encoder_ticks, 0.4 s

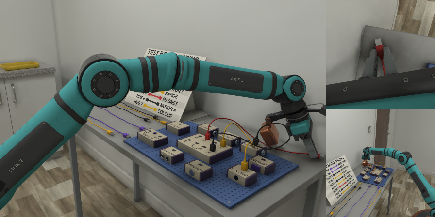R joints 53 43 58 -17 57 -130, 664 -892 781, 4 -46 -89, -99 9 -9, 14. Camera -285 -760 1199, 88 35 -31, 37 -93 0
2651,2537,2705,1853,2692,571,14

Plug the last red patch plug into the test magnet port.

2670,2508,2633,1969,2787,571,0
